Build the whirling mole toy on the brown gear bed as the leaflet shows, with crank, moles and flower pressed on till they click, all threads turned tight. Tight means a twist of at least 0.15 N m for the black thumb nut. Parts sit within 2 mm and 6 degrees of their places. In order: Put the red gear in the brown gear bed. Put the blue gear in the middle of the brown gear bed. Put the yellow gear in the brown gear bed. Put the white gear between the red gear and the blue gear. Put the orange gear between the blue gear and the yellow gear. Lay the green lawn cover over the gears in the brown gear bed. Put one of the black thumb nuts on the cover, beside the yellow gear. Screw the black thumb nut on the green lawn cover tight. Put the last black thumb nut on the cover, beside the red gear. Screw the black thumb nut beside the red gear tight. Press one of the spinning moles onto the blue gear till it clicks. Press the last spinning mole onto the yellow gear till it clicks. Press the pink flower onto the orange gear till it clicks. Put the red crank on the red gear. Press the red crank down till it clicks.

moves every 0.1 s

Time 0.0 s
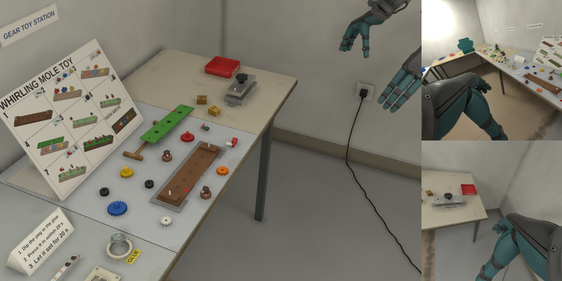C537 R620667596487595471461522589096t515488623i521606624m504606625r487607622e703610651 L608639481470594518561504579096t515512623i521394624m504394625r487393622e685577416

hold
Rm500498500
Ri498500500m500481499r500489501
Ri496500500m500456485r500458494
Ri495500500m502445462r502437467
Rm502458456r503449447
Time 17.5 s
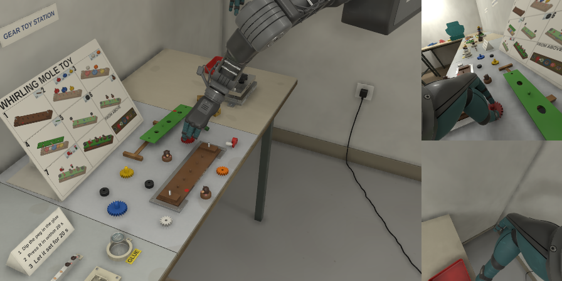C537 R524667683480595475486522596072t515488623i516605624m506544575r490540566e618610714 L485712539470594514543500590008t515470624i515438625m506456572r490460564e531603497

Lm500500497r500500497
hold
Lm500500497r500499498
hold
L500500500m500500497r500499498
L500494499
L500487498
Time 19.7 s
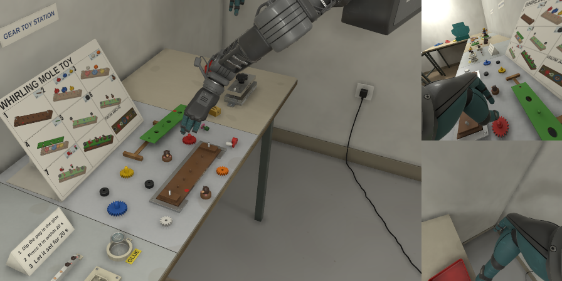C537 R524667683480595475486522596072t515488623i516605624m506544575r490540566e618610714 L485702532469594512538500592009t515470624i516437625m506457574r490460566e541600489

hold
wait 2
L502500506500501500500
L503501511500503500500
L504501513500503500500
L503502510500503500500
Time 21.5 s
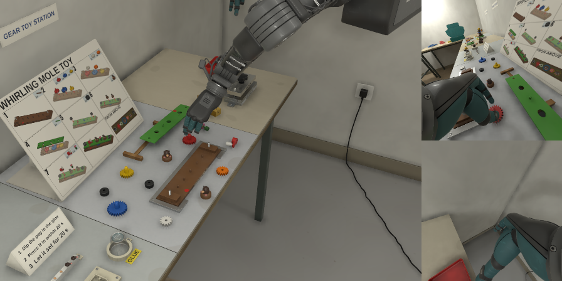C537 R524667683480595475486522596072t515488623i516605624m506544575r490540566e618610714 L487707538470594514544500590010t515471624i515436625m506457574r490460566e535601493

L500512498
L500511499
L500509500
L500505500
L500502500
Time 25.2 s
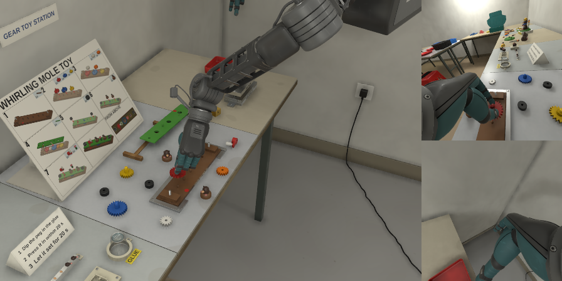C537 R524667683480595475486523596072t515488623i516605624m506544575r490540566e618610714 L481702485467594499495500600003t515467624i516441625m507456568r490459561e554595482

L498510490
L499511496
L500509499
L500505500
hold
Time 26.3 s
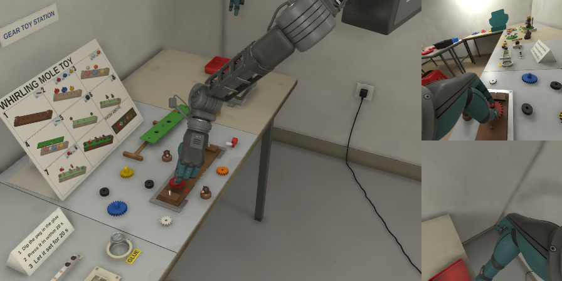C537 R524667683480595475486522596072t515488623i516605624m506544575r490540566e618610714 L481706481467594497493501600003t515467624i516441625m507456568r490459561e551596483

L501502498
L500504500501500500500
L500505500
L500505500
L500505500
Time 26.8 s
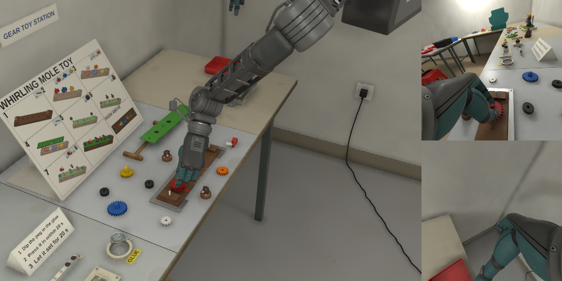C537 R524667683480595475486522596072t515488623i516605624m506544575r490540566e618610714 L482709481467594498494500600003t515467624i516441625m507456568r490459561e551597483

L500505501
hold
L500501500
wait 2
Lt501497499i500503499
L500500500t500499500i500501500
Lt500501500i500499500
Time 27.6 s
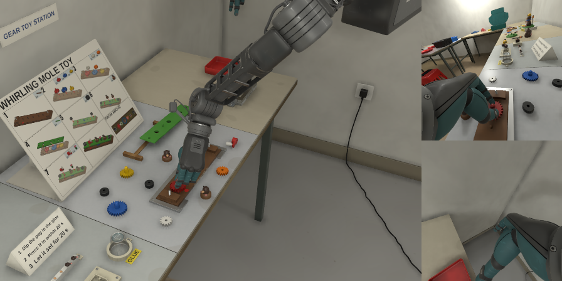C537 R524667683480595475486522596072t515488623i516605624m506544575r490540566e618610714 L482709481467594498494500600003t515467624i516441625m507456568r490459561e550597484

L500499500t500503500i500497500
L500493500t500503500
L499487500
L497486498i499498500m500500502r500501502e511498495
L494489497500501500500t500501500i499498500r500501504e507500497
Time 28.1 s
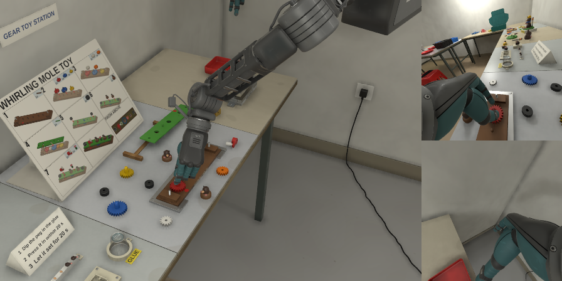C537 R524667683480595475486522596072t515488623i516605624m506544575r490540566e618610714 L481705481467594498494500600007t515470624i515438625m507456569r490459562e553596482

L489492495500504500500m500500502r500501504e502501499
L483494492500506500500i500499500m500500502r500500503e500501500
L476497489500509500500m500500502
L471498486500512500500m500500502r500500501
L465499483499515500500m499500502
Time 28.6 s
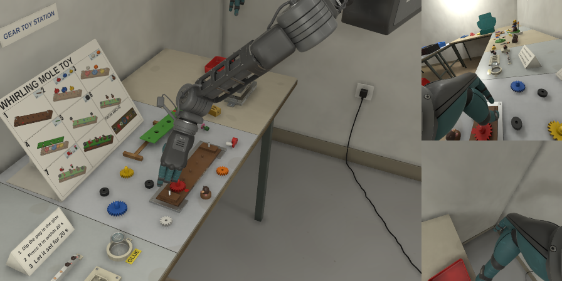C537 R524667683480595475486522596072t515488623i516605624m506544575r490540566e618610714 L469703475467595503509500600009t515470624i515436625m507457572r490460565e552596483

L460499481499517501500m499500502
L459499481500517501500m500500502
L460499481500517501500
L464500483500515500500
L470500485500512500500
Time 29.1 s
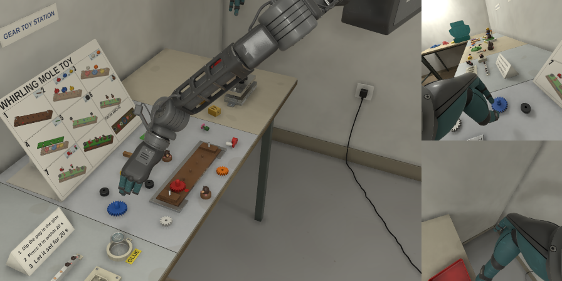C537 R524667683480595475486522596072t515488623i516605624m506544575r490540566e618610714 L449702466470594513538500593009t515470624i515436625m507457574r490460566e543598487

L477502489500508501500
L483504492500505501500
L490506495
L496507498
L499506499
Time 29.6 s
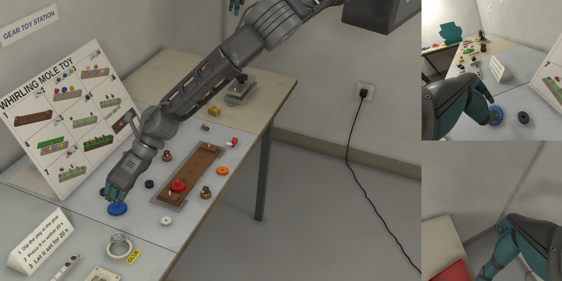C537 R524667683480595475486522596072t515488623i516605624m506544575r490540566e618610714 L442705463470594515544500590009t515470624i515436625m507457574r490460566e536601493

L500502500
L500500500
hold
L500501500
L501505498
L503509497
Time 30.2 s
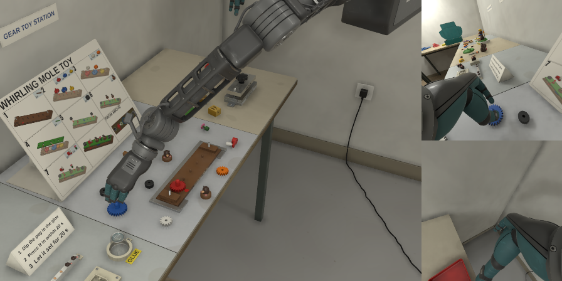C537 R524667683480595475486522596072t515488623i516605624m506544575r490540566e618610714 L442706463470594514544500590009t515470624i515436625m507457574r490460566e535602493

L503510497
L502510497
L501510498499499500500
L500509500
L500506500
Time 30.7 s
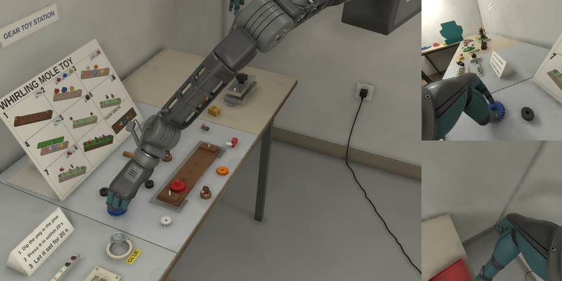C537 R524667683480595475486522596072t515488623i516605624m506544575r490540566e618610714 L443711462469594513543501590009t515470624i515436625m507457574r490460566e531604496

hold
hold
Lt499496500i500504500
hold
Li500504500
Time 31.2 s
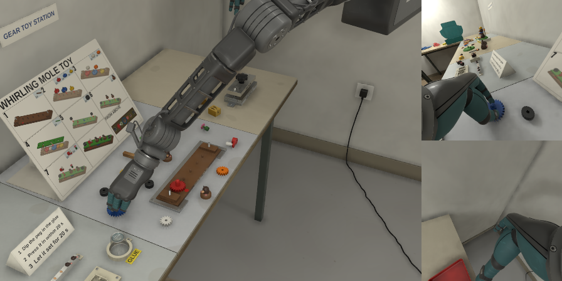C537 R524667683480595475486522596072t515488623i516605624m506544575r490540566e618610714 L443711462469594513543501590005t515468624i515438625m507457574r490460566e531604497

Lt500497500i500499500
Lt500497500i500499500
Lt500497500
Lt500497500
Lt500496500
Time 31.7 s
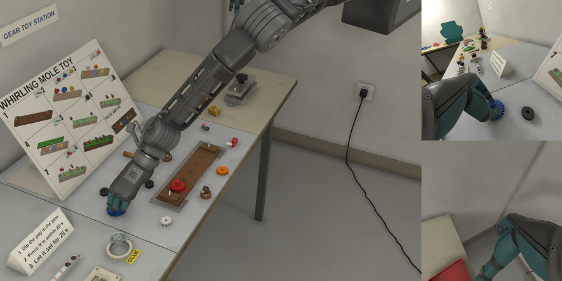C537 R524667683480595475486522596072t515488623i516605624m506544575r490540566e618610714 L443711462469594513543501590002t515464624i515437626m507457574r490460566e531604497

Lt500498499i501504499
Lt500496498i501507498m500500497r500500498
Lr500500497
Lm500500497
Lt500495499m500500497r500500497
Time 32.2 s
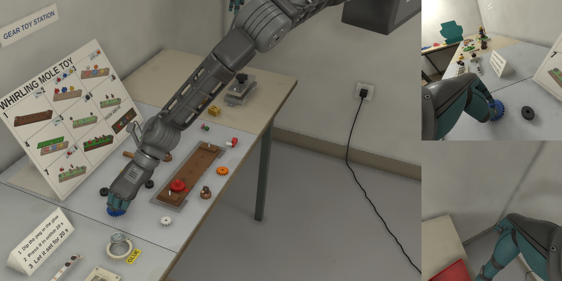C537 R524667683480595475486522596072t515488623i516605624m506544575r490540566e618610714 L443711462469594513543501590001t515464624i516439625m507456571r490460563e531604497

Lm500500497r500500497
Lm500500497
L501499500
L501493501m500500498r500499499
L502486501
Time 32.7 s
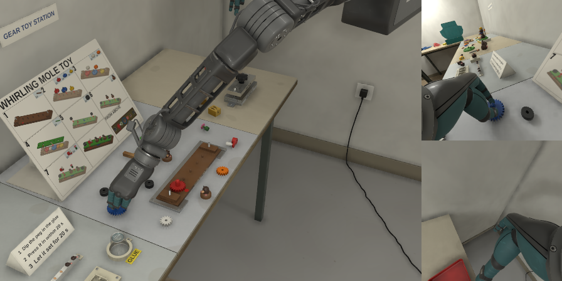C537 R524667683480595475486522596072t515488623i516605624m506544575r490540566e618610714 L444710462469594513543501590001t515464624i516439625m507456567r490459560e532603496

L504481502
Re500501500 L506480504e516487487
L508483507500499500500
L510487509500498500500
L513491513501498500500
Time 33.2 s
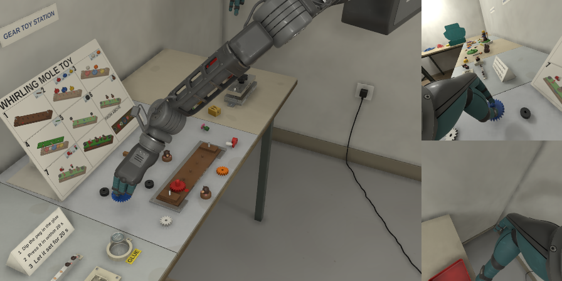C537 R524667683480595475486522596072t515488623i516605624m506544575r490540566e618610714 L448701465469594513541501591001t515464624i516439625m507456567r490459559e540597489

L517495515501498500500
L523498519500497500500
L528499523500496500500
L535500529500494500500
L540500533500494500500
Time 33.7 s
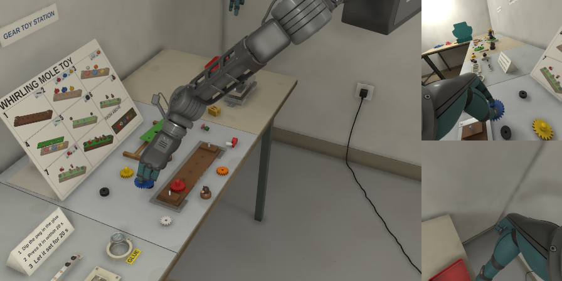C537 R524667683480595475486523596072t515488623i516605624m506544575r490540566e618610714 L462700478468594510534501594001t515464624i516439625m507456567r490459559e549593484

L542500535500494500500
L542500534500494499500
L539500532501494499500e511498496
L534501528501495499500e510500496
L528502523500496500500
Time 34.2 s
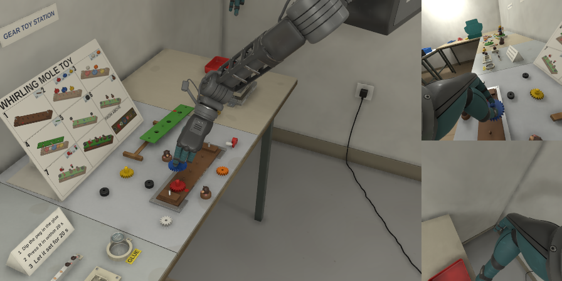C537 R524667683480595475486522596072t515488623i516605624m506544575r490540566e618610714 L483700494467594507524501597001t515464624i516439625m507456567r490459559e556591481

L522504519500497500500
L516508513
L510510508500499499500
L505512504t502495499
L501512502
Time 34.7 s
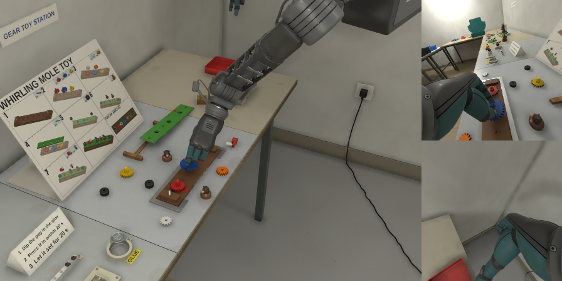C537 R524667683480595475486522596072t515488623i516605624m506544575r490540566e618610714 L489705499468594506521501598001t516464624i516439625m507456567r490459559e554592482

L500509501
hold
hold
hold
L500500499
L501500498501501500500
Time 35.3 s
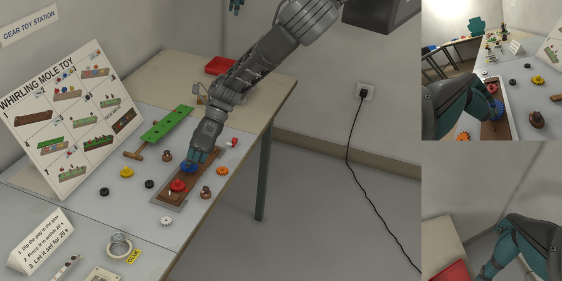C537 R524667683480595475486522596072t515488623i516605624m506544575r490540566e618610714 L489706499468594506521501598001t516464624i516439625m507456567r490459559e552593483

L502500497501502500500
L502500496500503500500t499495498
L501502497
L501504499500501500500
L500505500
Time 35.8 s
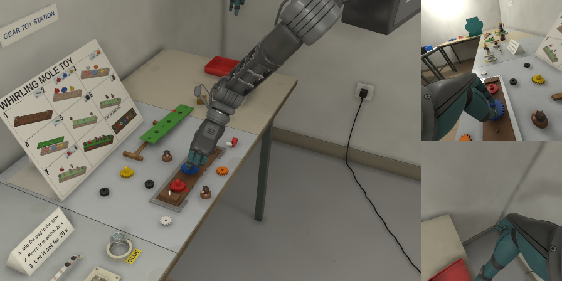C537 R524667683480595475486522596072t515488623i516605624m506544575r490540566e618610714 L490707498468594508525500597001t515464624i516439625m507456567r490459559e553592482

L500505500
L500505500
L500505501
L500504500
hold
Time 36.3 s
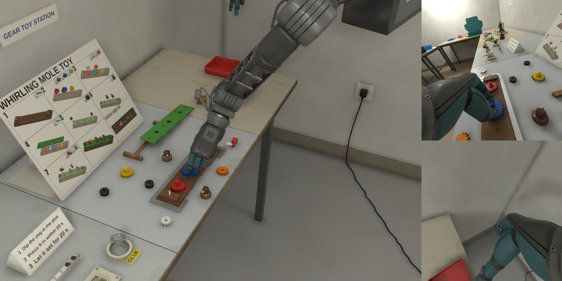C537 R524667683480595475486522596072t515488623i516605624m506544575r490540566e618610714 L489710498468594508525500597001t515464624i516439625m507456567r490459559e551593483

hold
L500501500t500497500i500503500
L500500500t499500500i500501500
Lt500502500i500498500
L500499500t500503500i500497500
L500493500
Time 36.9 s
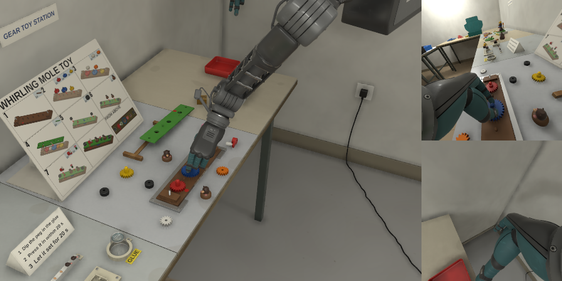C537 R524667683480595475486522596072t515488623i516605624m506544575r490540566e618610714 L489709498468594508525500597004t515466624i516437625m507456567r490459559e552593483

L499487500t500503500i500499500
L496486500500502500500t500503500m500500502r500501503
L492489500499505499500t500503500m500499504r500501505
L487492500498510499500r500501505
L483494500497515499500m499499503
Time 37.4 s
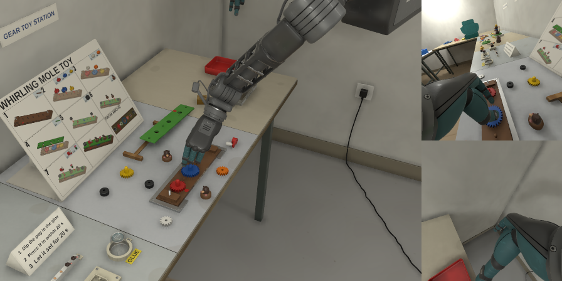C537 R524667683480595475486522596072t515488623i516605624m506544575r490540566e618610714 L486704498470595509532501595009t515470624i516436625m507456570r490460564e555591482

L483497500496517499500t500501500m499500502r500500502
L484499500496518498500i499500500m500500502
L484499500496519498500m500500502
L484499500496519498500
L484499500497518499500m500501501
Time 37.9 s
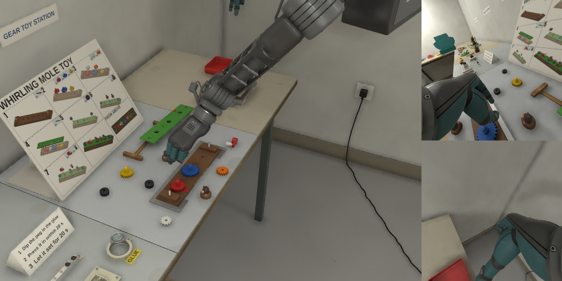C537 R524667683480595475486522596072t515488623i516605624m506544575r490540566e618610714 L478703498477597511561506579010t515470624i515435625m506456573r490460566e554589482

L484500501497518499500m500501501
L484500501496519498500
L484499500496519498500
L484499500496518499500
L485499500497518499500
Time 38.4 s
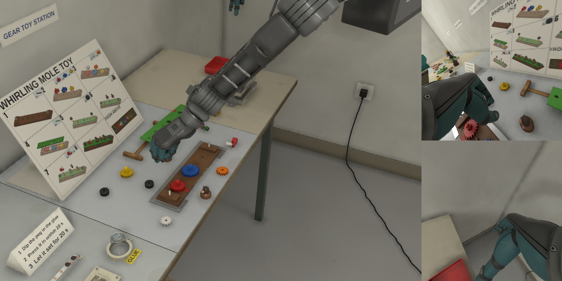C537 R524667683480595475486522596072t515488623i516605624m506544575r490540566e618610714 L470702498484598511584508553009t515470624i515436625m506457574r490460566e551588483

L484499501497519498500
L484499500496519498500
L484500501496518499500
L485500501496518499500
L484500501497518498500
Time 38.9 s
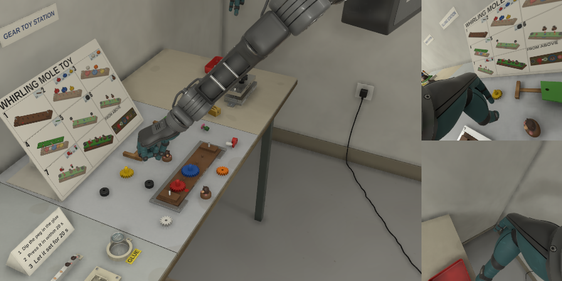C537 R524667683480595475486522596072t515488623i516605624m506544575r490540566e618610714 L462702498490599509597507521009t515470624i515436625m506457574r490460566e547588486

L484499500497518498500
L484499500496519499500
L485500501496519499500
L485500501496518498500
L484499501496518498500
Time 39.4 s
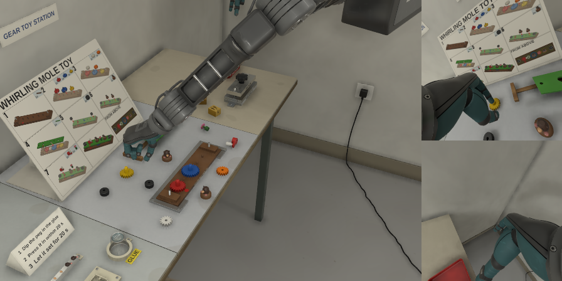C537 R525667683480595475486522596072t515488623i516605624m506544575r490540566e618610714 L453702498497600505599504487009t515470624i515436625m506457574r490460566e540590490

L483500501497518498500
L483501501497518499500
L482502501497516499500
L482503501497512499500
L488506500498507499500
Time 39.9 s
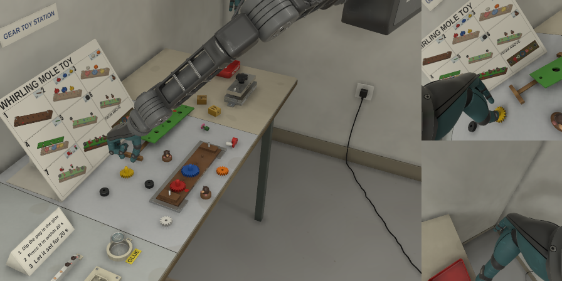C537 R524667683480595475486522596072t515488623i516605624m506544575r490540566e618610714 L444703499500600499591499458009t515470624i515436625m506457574r490460566e533597495

L494507500
L498505500
hold
L500500500
hold
L500501500
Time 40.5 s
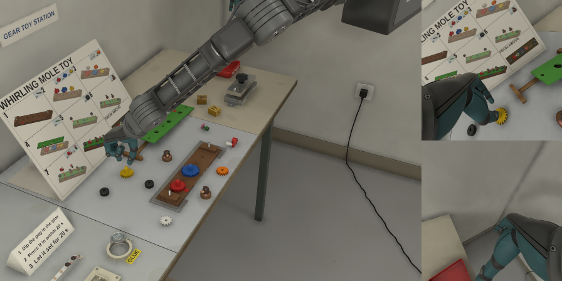C537 R524667683480595475486522596072t515488623i516605624m506544575r490540566e618610714 L443705499501600499590499456009t515470624i515436625m506457574r490460566e531600496

L501505498
L501509497
L502511497
L502511498500499500500
L501510498
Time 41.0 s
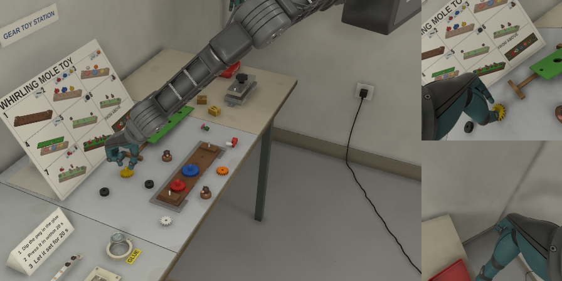C537 R524667683480595475486522596072t515488623i516605624m506544575r490540566e618610714 L443709498501600499590499457009t515470624i515436625m506457574r490460566e530602497

L500509499
L500506499
hold
hold
Lt501496500i501505500
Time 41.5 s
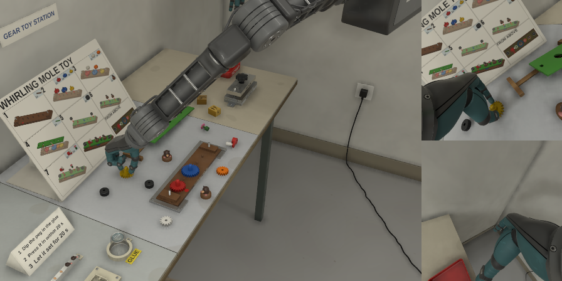C537 R524667683480595475486522596072t515488623i516605624m506544575r490540566e618610714 L443711497500600499590499457009t515470624i515436625m506457574r490460566e529604498

hold
Lt500496500i500506500
Lt500499500i500502499
Lt500495499i501506498m500500498r500500498
Lm500500497r500500497
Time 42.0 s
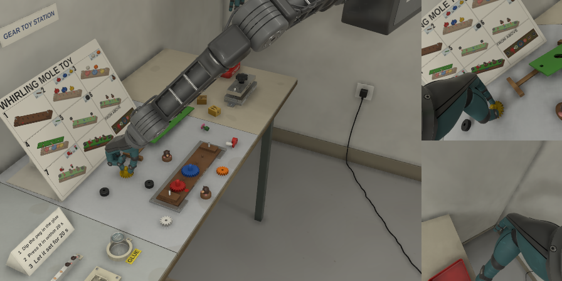C537 R524667683480595475486522596072t515488623i516605624m506544575r490540566e618610714 L443711497500600499590499457003t515467624i516441625m506456573r490460565e529604498

Lm500500497
Lm500500497r500500497
Lt501495498m500500497r500500497
Lm500500497
hold
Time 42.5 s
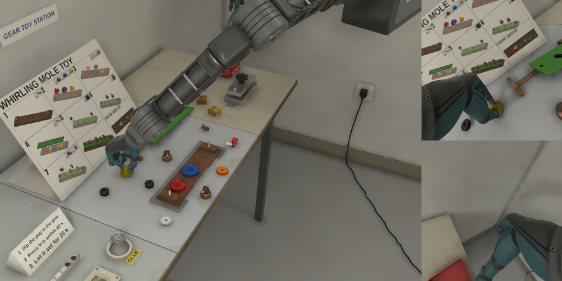C537 R524667683480595475486522596072t515488623i516605624m506544575r490540566e618610714 L443711497500600499590499457002t515466624i516442625m507456568r490460560e529604498

L500499501m500500498r499499499
L502493501
L503485501
L505475501500501500500
L507469502500503500500
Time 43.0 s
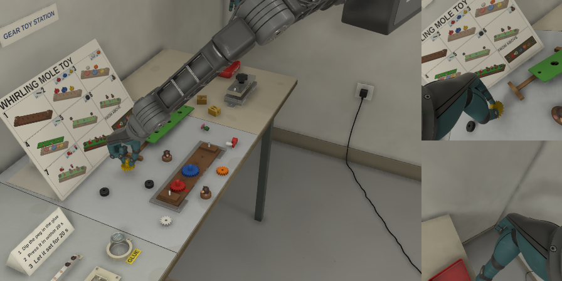C537 R524667683480595475486522596072t515488623i516605624m506544575r490540566e618610714 L445704498500600499590499456002t515466624i516442625m507456567r489459560e532599496

L507469502500504500500
L508473503501504500500
L509476504501504500500
L510479503500504500500
L512482504500504500500
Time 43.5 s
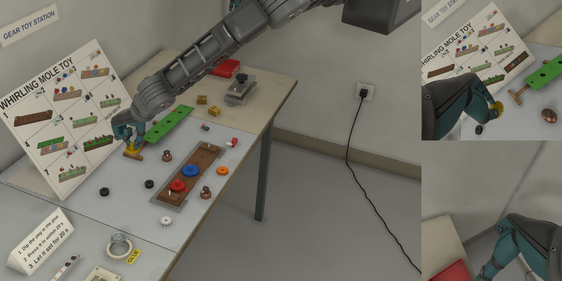C537 R524667683480595475486523596072t515488623i516605624m506544575r490540566e618610714 L450691500500600499586499450002t515466624i516442625m507456567r489459560e538588491

L515485505500504499500
L517488506500504499500
L519490507500504500500e514489493
L520493507501504500500
L522496508501504500500
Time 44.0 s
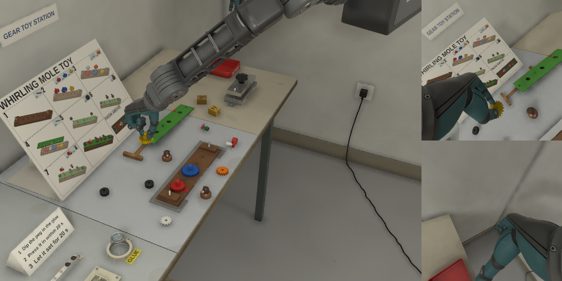C537 R524667683480595475486523596072t515488623i516605624m506544575r490540566e618610714 L460685503500600499583499444002t515466624i516442625m507456567r489459560e545580488

L528498510500506500500
L533499512500507500500
L540500514500508499500
L543500515500508499500
L540500514500507500500
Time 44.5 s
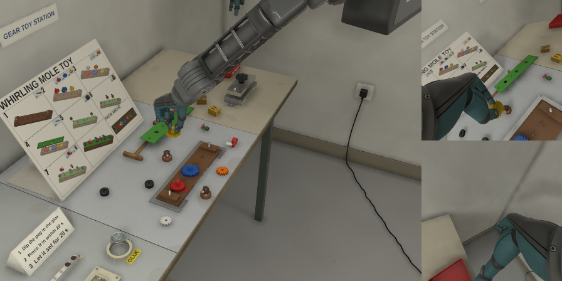C537 R524667683480595475486523596072t515488623i516605624m506544575r490540566e618610714 L479685510500600499574499433002t515466624i516442625m507456567r489459560e556574485

L535501512501507500500
L528503510501506499500
L523505508500505499500
L519508506500504500500
L516510505500503500500
